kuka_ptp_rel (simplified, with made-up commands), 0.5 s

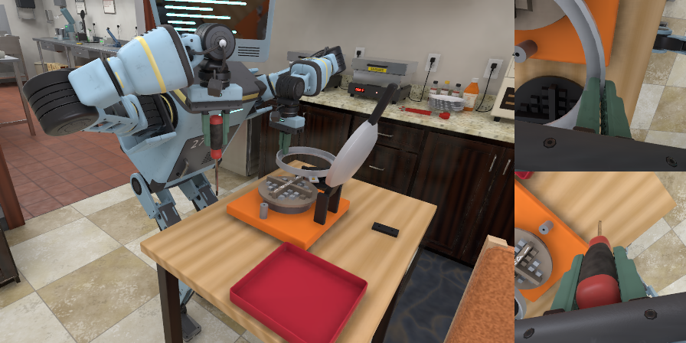R joints 154 58 -85 118 120 -108 -82, 391 -265 275, 1 1 -100, -53 -85 -1, 29. L joints 152 31 -103 129 -68 77 -4, 356 95 139, 0 -1 -100, -99 11 0, 4. Torso joints 329. Base. Camera 877 -756 520, -54 73 -42, 79 61 5

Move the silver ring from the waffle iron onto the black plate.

R: PTP_REL {A1 -0.08, A2 -0.02, A3 -0.05, A4 0.01, A5 -0.06, A6 0.06, A7 0.00}
R: GRIP(0.2)
L: PTP_REL {A1 -0.73, A2 6.77, A3 -0.50, A4 3.77, A5 -2.02, A6 1.84, A7 22.24}
L: GRIP(0.0)
